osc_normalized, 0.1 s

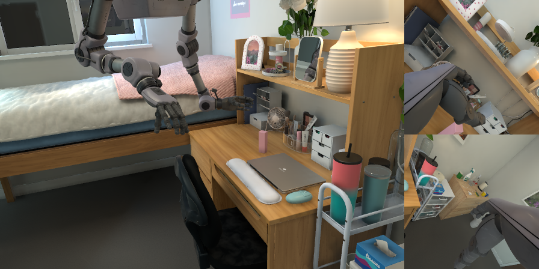R 246 -292 1132, 15 -15 -98, 98 -10 16, 96, tips 15 -12 123, 26 105 124, 5 106 125, -16 106 122, -40 102 103. L 169 467 1019, 99 -13 -9, -13 -99 0, 72, tips 15 -3 125, 24 -90 126, 5 -90 125, -15 -91 122, -37 -91 109. Base. Camera 809 -989 1434, -51 79 -34, 85 52 -6

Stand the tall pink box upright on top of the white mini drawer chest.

[0.001, 0.001, -0.051, 0.000, 0.000, 0.000, -1.00, 0.000, 0.000, 0.000, 0.000, 0.000, 0.000, 0.000, 0.000, 0.000, 0.000, 0.000, 0.000, 0.000, 0.000, 0.000, 0.001, 0.001, -0.051, 0.000, 0.000, 0.000, -0.49, 0.000, 0.000, 0.000, 0.000, 0.000, 0.000, 0.000, 0.000, 0.000, 0.000, 0.000, 0.000, 0.000, 0.000, 0.000, 0.000, 0.000, 0.000]
